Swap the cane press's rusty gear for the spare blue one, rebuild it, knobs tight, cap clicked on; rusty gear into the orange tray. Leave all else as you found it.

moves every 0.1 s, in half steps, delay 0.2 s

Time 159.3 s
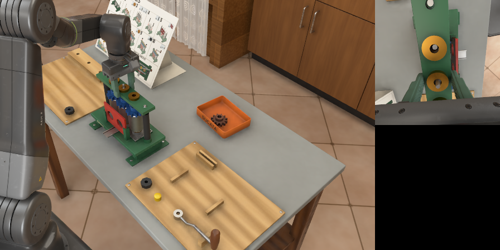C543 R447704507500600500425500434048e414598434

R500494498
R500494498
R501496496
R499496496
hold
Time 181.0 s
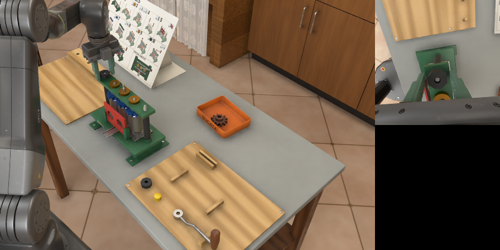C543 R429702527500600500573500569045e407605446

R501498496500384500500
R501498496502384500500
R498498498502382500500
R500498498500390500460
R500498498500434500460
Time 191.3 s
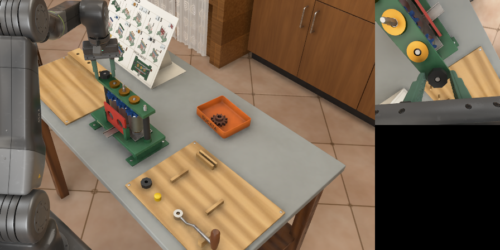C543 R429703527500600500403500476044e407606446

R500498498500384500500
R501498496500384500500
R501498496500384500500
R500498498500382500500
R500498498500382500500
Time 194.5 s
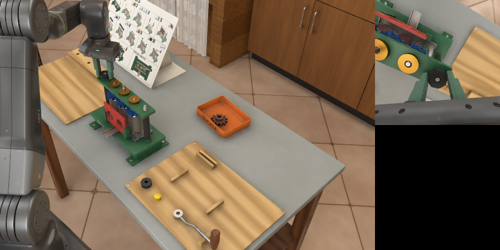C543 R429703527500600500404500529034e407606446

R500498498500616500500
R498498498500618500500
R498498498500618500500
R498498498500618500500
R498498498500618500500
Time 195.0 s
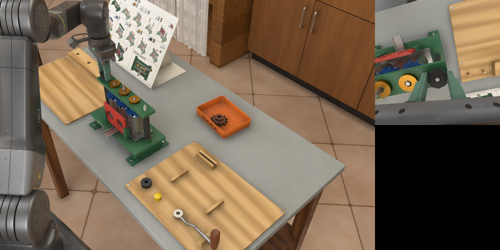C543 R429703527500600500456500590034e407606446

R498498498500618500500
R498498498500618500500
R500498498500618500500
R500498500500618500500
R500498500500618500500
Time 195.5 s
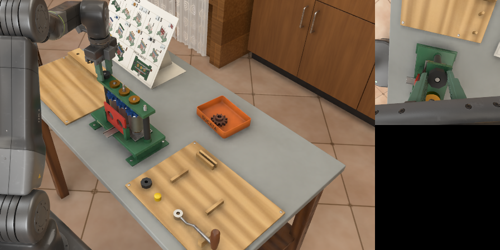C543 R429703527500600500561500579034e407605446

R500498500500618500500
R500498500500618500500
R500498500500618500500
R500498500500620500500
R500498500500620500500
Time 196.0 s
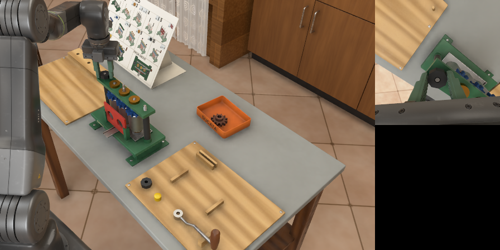C543 R429703527500600500598500479034e407605446

R500498500500618500500
R500498498500496500500
hold
hold
hold
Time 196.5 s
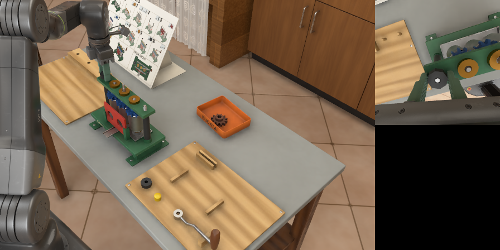C543 R429703527500600500559500419035e407606446

hold
R500498498500514500500
R500498498500530500500
R499498496500538500500
R499498496500492500500
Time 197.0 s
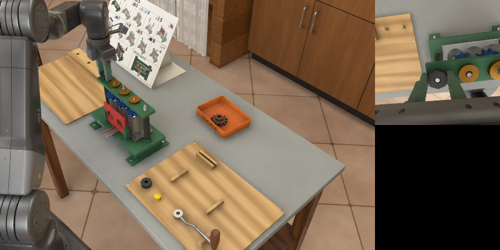C543 R429703527500600500561500421034e407606446

hold
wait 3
R500498498500498500516
hold
hold
hold
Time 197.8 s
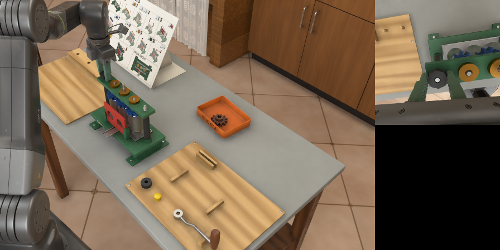C543 R429703527500600500561500421034e407606446

R501492496
R501476496
R501460492
R502452476500494500500
R505458452500486500514
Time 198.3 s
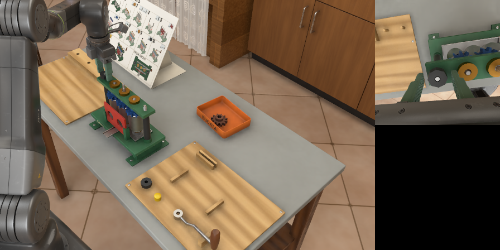C543 R429701527500600500562500421050e407605445

R513480417500472500500
R521506392500458500500
R527526383500452500500
R533540386500450500500
R538546389500448500500
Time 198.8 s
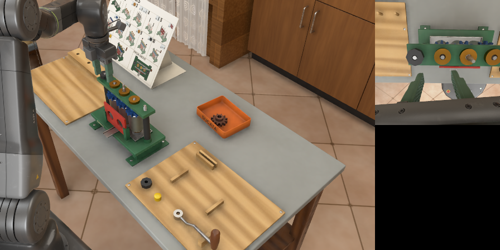C543 R432695510500600500577500436050e407595431

R542550392500448500500
R545552396500448500500
R549556399498448500500
R554560402498448500500
R557562407500448500500
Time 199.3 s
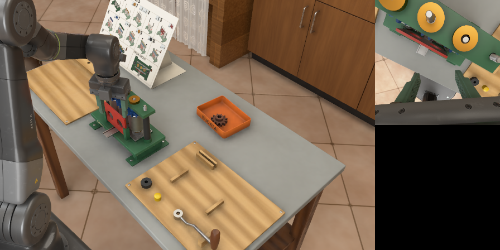C543 R443708480500600501598500480064e411589417

R559562411500450500500
R560564415500452498500
R558562427500458498500
R551554442498468498500
R535540462498482500500
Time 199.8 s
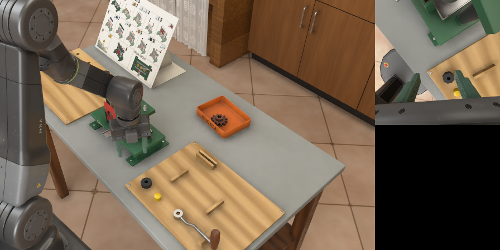C543 R459726455499600501596501528064e422591417

R518526481
R505512493
R500502498500500498500
hold
hold
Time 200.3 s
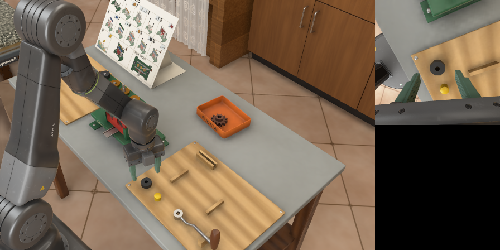C543 R467736446499600500590501543064e431595422

hold
hold
R498500500
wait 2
R498520500500500500486
R498542498
R500548500
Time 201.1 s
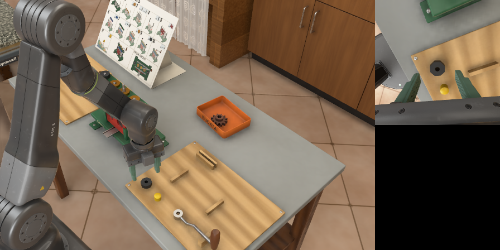C543 R467736446500600500590500543064e431595422

R500542500
R498528500
R498516498
hold
hold
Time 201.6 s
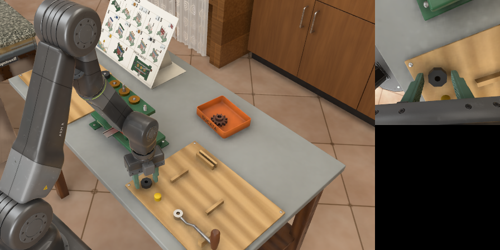C543 R467747446500600500590500543050e437602431

R500498498500500500460
R498500498500500500460
R498500500500500500460
hold
R500498500500500498460
R500498498500500498490
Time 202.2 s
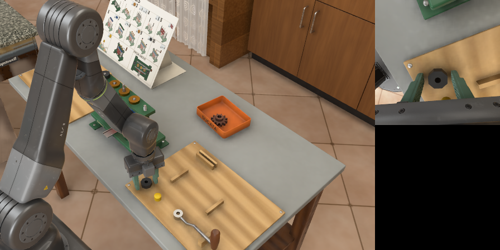C543 R467748446500600500590500543044e438603431

R498498498500500500490
R498498498500500500490
hold
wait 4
R500480500
R500458500500492500500
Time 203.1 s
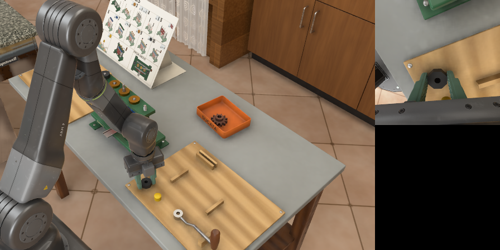C543 R467748446500600500590500543035e437602431

R498430502500466500500
R499410506500440500500
R499396514500418500500
R498392524500402502500
R497394538500398502500
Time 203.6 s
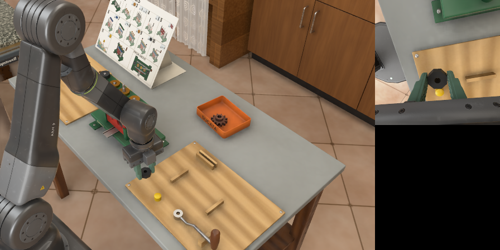C543 R467733447501600500577500564035e430594420

R499400551500396500500
R499408565500396500500
R496420577500396500500
R497436587500396500500
R497450595500400500500
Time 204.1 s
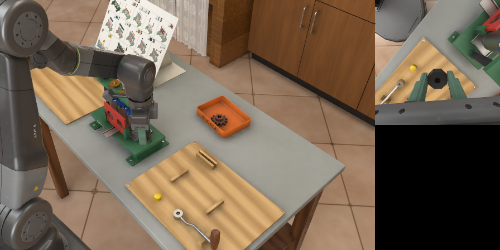C543 R467705459500600500491500600035e418587407

R498474589502422500500
R499498575502446502500
R498514542502472500500
R499520514500492500500
R498512500
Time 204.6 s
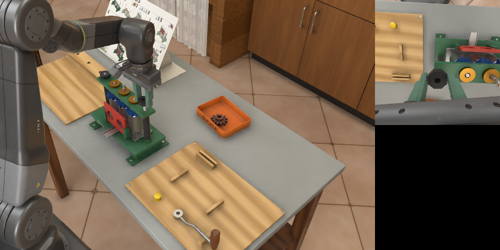C543 R466695485500600500420500560035e419591419

R500504498502500500500
hold
hold
hold
hold
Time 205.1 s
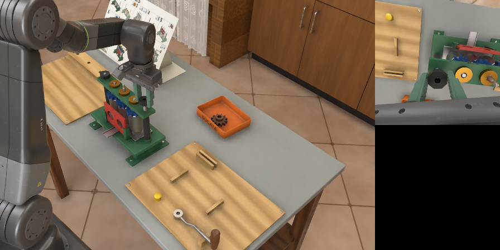C543 R466697485500600500419500559035e420592420

R499502496
R499504496
R498506498
R500508498
R500508498
R498508498
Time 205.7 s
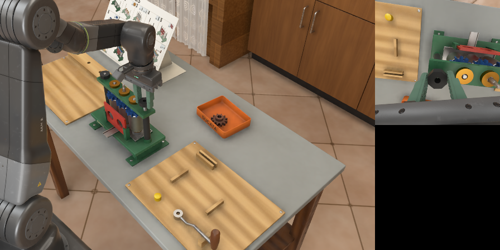C543 R466699485500600500419500559035e420592420

R498508498
R498508498
R500508498
hold
hold
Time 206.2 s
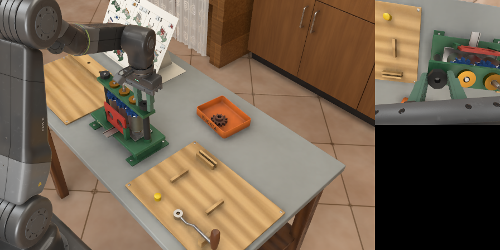C543 R466702485500600500419500559035e421592422

R498500500500550500500
R498500500500600500500
R498500500500616500500
R498500500500616500500
R498500500500616500500
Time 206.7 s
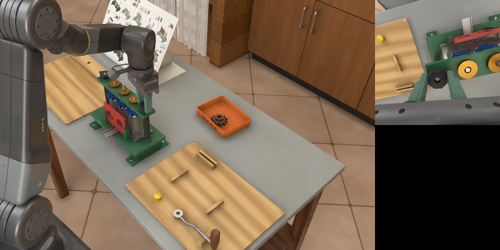C543 R466702485500600500456500590035e421593422

R500500500500616500500
R500500500500616500500
R500500500500618500500
R500500500500618500500
R500500500500616500500
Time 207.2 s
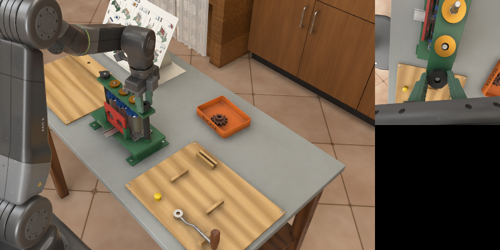C543 R466702485500600500561500579035e421593422

R498500500500616500500
R498500500500618500500
R498500500500618500500
R500500500500616500500
R500500500500616500500
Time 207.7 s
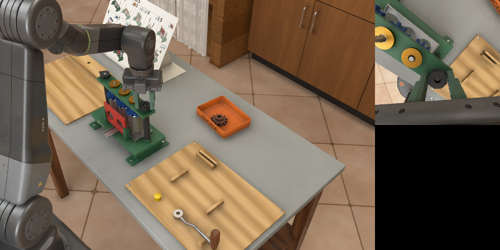C543 R466702485500600500595500468035e421593422

R500500500500618500500
R498500500500618500500
R498500500500616500500
R498500500500616500500
R498500500500616500500
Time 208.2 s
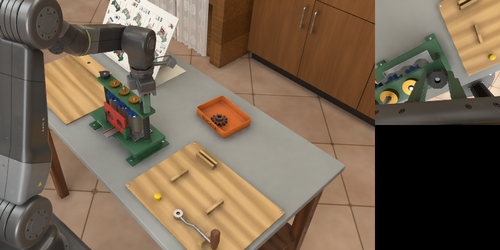C543 R466702485500600500512500401035e421593422

R498500500500616500500
R498500500500618500500
R498500500500618500500
R498500500500616500500
R498500500500616500500
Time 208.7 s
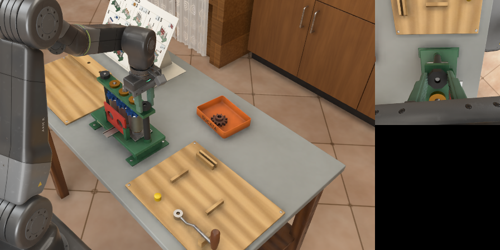C543 R466702485500600500422500437035e421593422

R498500500500610500510
R498500500500568500500
R498500500500522500500
hold
hold
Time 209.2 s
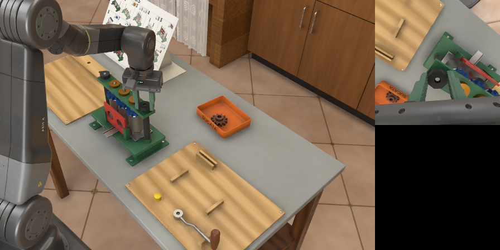C543 R466702485500600500402500517035e421593422

hold
R500498498500492500500
R500498498500450500500
R500498498500406500500
R498498498500388500500
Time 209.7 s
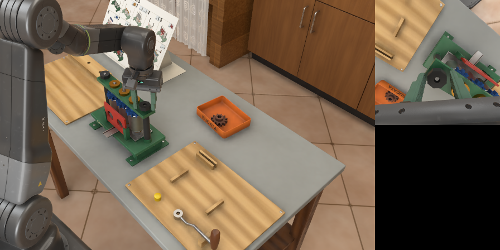C543 R466702485500600500400500501045e421593422

R498498498500384500500
R498498498500382500500
R501500496500382500500
R501500496500384500500
R498498498500384500500
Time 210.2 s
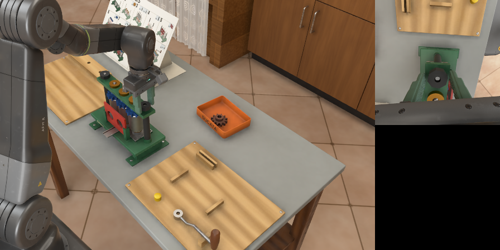C543 R466702485500600500455500411045e421593422

R498498500500384500500
R500498498500384500500
R500498498500382500500
R498498498500382500500
R498498498500384500500
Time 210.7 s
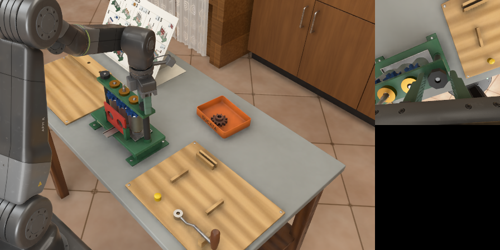C543 R466702485500600500551500414045e421593422

R498498498500384500500
R500498498500384500500
R500498498500384500500
R498498498500384500500
R498498498500382500500
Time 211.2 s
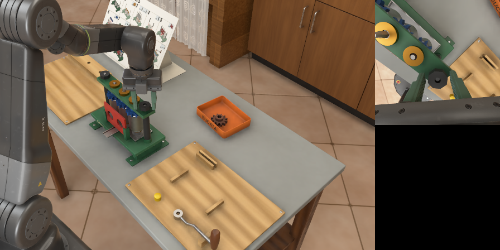C543 R466702485500600500600500508045e421593422

R500498498500382500500
R500500498500384500500
R498500498500384500500
R498498498500384500500
R498498498500384500500
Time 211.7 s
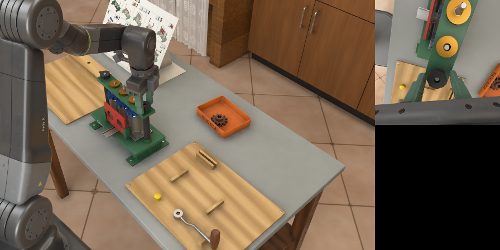C543 R466702485500600500525500597045e421593422

R500498498500392500460
R500498498500432500460
R500498498502476500460
R498498500502496500465
hold
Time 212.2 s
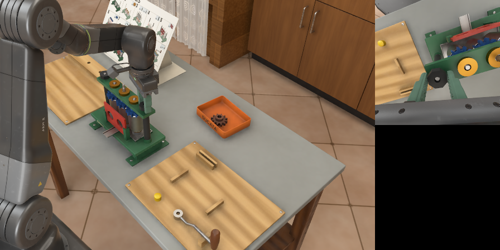C543 R466702485500600499452501588035e421593422

hold
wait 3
R498500500500552500500
R498500500500600500500
R498500500500616500500
R498500500500618498500
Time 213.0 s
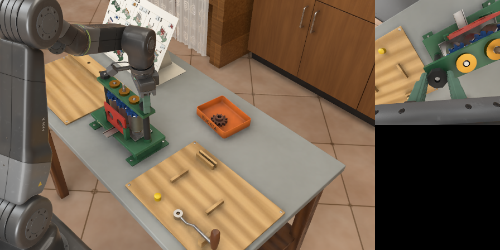C543 R466702485500600499476501597035e421593422

R498500500500620498500
R498500500500620500500
R498500500500618500500
R498500500500618500500
R498500500500620500500
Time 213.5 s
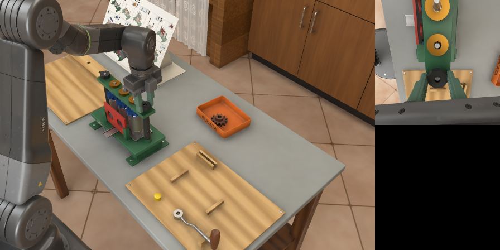C543 R466702485500600499577500564035e421593422

R498500500500620500500
R498500500500618500500
R498500500500618498500
R500500500500620498500
R500500500500620500500
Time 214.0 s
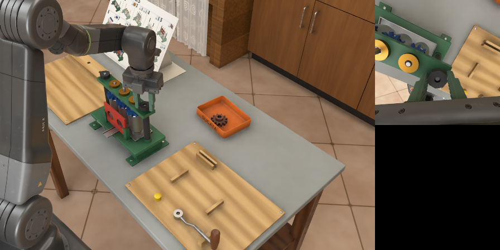C543 R466702485500600500591500459035e421593422

R500500500500618500500
R500500500500618500500
R500500500500618500500
R500500500500620500500
R500500500500620500500
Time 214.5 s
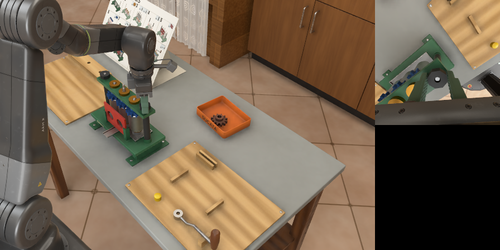C543 R466702485500600500502500400035e421593422

R500500500500618500500
R498500500500618500500
R498500500500618500500
R498500500500618500500
R500500498500610500510
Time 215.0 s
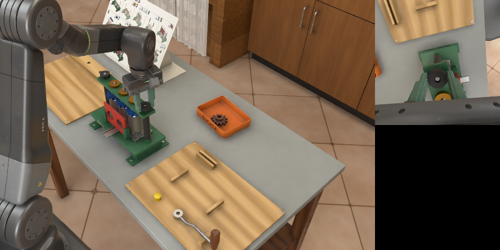C543 R466702485500600500411500455035e421593422

R498500498500568500509
R498498498500524500500
hold
R500498498500492500500
R500500498500450500500
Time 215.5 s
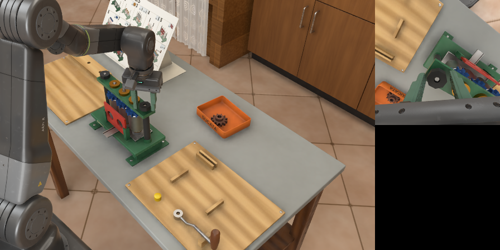C543 R466702485500600500402500518044e421593422

R500500498500404500500
R498498498500386500500
R498498498500384500500
R498498498500384500500
R500498498500384500500
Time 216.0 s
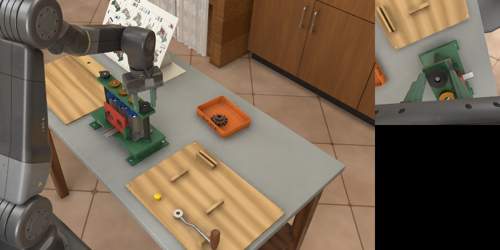C543 R466702485500600500414500449044e421593422

R500498498500382500500
R498500498500382500500
R498500498500384500500
R500498498500384500500
R500498498500384500500
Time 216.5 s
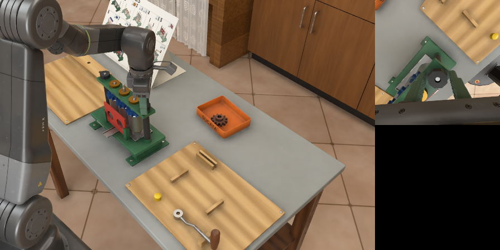C543 R466703485500600500509500400044e421593422

R498498498500384500500
R498498498500384500500
R498498498500382500500
R500498498500382500500
R500500498500384500500
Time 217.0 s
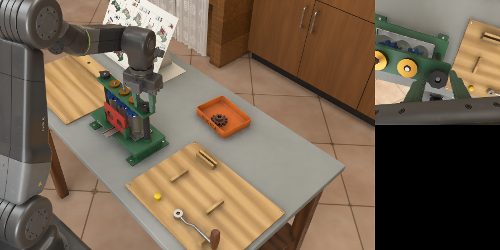C543 R466702485500600500593500464044e421593422

R498500498500384500500
R498498498500384500500
R498498498500384500500
R500498498500382500500
R500498498500382500500
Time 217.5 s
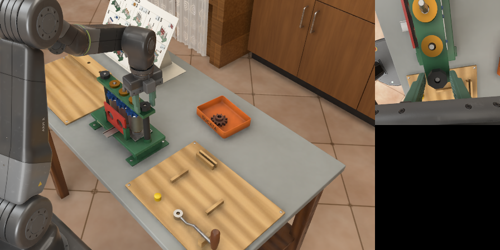C543 R466702485500600500573500569044e421593422

R498498498500384500500
R498500498502384500500
R500500498502392500460
R500498498500434500460
R498498498500476500460
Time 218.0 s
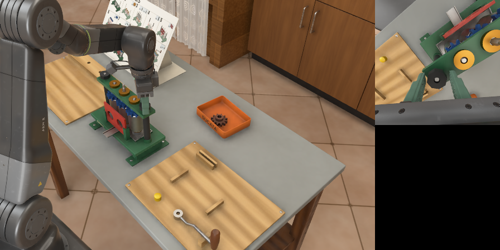C543 R466703485500600500470500596044e421593422

R498498498500496500462
hold
hold
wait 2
R498498500502550498500
R498498500500600498500
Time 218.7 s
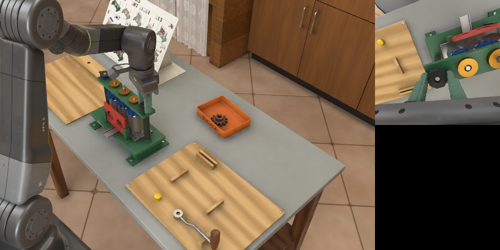C543 R466702485500600499452500588034e421593422

R498498500500616500500
R498498500502618500500
R498498500500618500500
R498498500500618500500
R498498500502620500500
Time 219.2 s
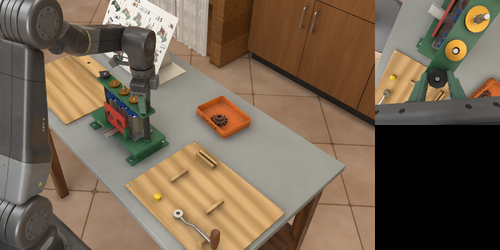C543 R466703485500600499542500591034e421593422

R498498500502620500500
R498498500500618500500
R498498500500618500500
R498498500500618500500
R500498500500618500500
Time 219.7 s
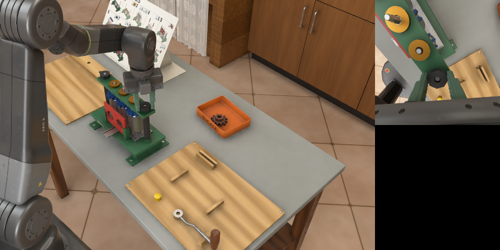C543 R466703485500600500599500513034e421593422

R500498500500618498500
R500498500500618498500
R500498500500620500500
R500498500500620500500
R500498500500618500500
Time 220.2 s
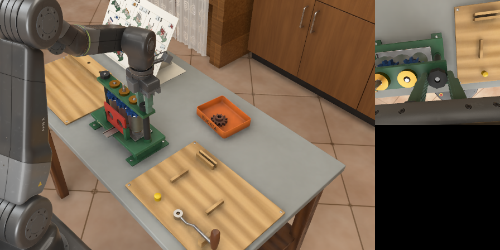C543 R466703485500600500555500417034e421593422

R500498500500616500500
R500498500500616500500
R500498500500618500500
R500498498500618500500
R500498498500616500500
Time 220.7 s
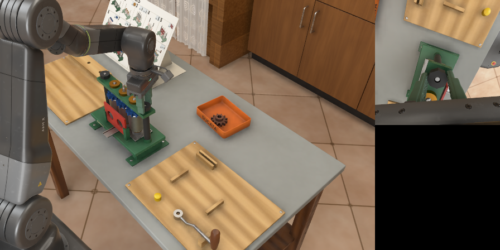C543 R466703485500600500448500415034e421593422

R500498498500616500500
R498498498500610500510
R498498498500568500500
hold
hold
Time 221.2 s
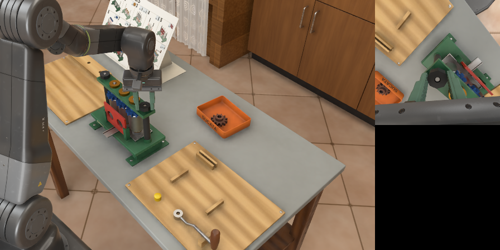C543 R466703485500600500400500508034e421593422

R500498498500492500500
R500500498500452500500
R498500498500406500500
R498498498500386500500
R498498498500384500500
